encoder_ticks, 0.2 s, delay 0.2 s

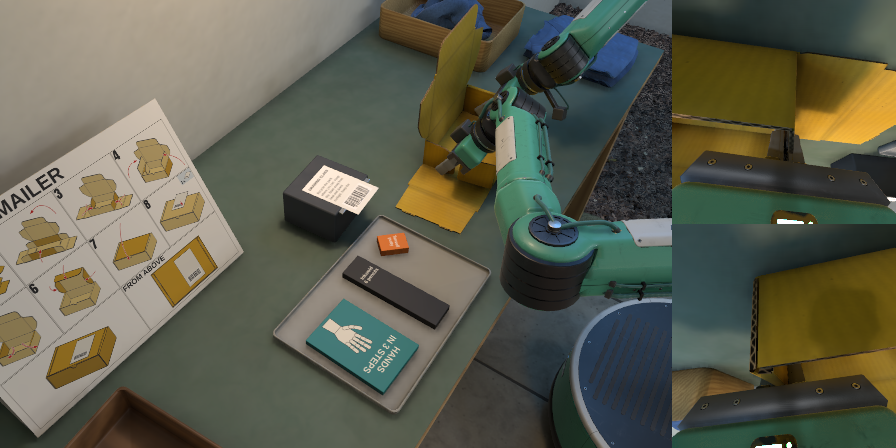R joints 103 20 -118 100 -124 59 -89, 678 -40 26, 62 5 -78, -8 100 0, 10. L joints 88 41 -97 107 55 -72 74, 661 171 18, 53 2 -85, -2 100 1, 3. Torso joints 458. Base. Camera 335 1044 838, 37 -56 -74, -82 -57 1
3225,2279,711,3190,643,2723,1036,10,3051,2511,941,3263,2673,1228,2895,3,458,0,0,2048

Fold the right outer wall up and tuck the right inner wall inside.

3198,2273,700,3175,621,2701,1043,7,3042,2502,935,3244,2686,1235,2881,18,456,0,0,2048
